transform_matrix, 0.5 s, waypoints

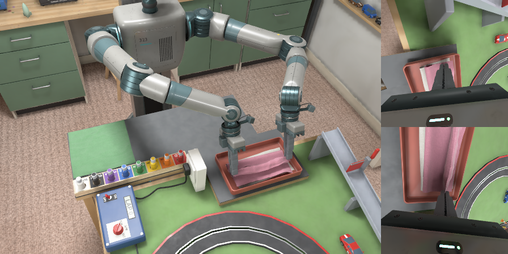R 747 125 56, 38 0 -93, 93 -1 38, 2. L 750 364 54, 37 -1 -93, 93 0 37, 2. Camera 1376 -290 1130, -62 23 -75, 33 94 1
right matrix: 0.008 0.926 0.376 0.747 1.000 -0.007 -0.003 0.125 0.000 0.376 -0.926 0.056; gripper: 0.002
left matrix: 0.007 0.930 0.368 0.750 1.000 -0.003 -0.011 0.364 -0.009 0.368 -0.930 0.054; gripper: 0.002

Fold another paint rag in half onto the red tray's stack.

right matrix: 0.008 0.926 0.379 0.750 1.000 -0.007 -0.002 0.125 0.000 0.379 -0.926 0.054; gripper: 0.001
left matrix: 0.006 0.929 0.371 0.753 1.000 -0.002 -0.011 0.363 -0.009 0.371 -0.929 0.053
